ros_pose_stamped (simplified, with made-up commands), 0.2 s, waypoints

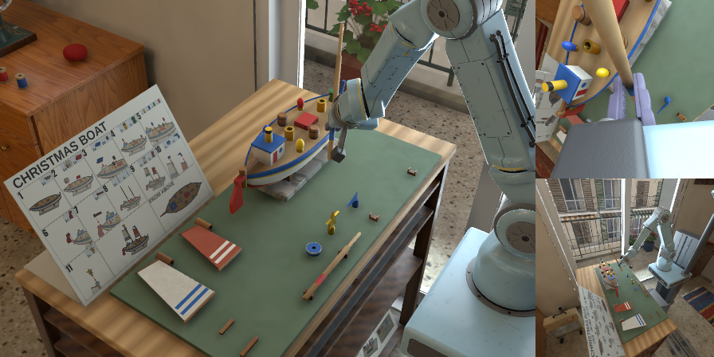R 537 -117 198, 55 -33 -77, -70 -69 -21, 10. Base. Camera -31 942 1054, 44 -62 -65, -82 -57 0
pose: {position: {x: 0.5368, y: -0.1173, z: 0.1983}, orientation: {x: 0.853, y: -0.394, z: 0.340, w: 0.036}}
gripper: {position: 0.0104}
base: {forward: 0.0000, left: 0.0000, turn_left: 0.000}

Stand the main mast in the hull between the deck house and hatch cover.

pose: {position: {x: 0.5725, y: -0.1134, z: 0.2187}, orientation: {x: 0.838, y: -0.329, z: 0.428, w: 0.075}}
gripper: {position: 0.0000}
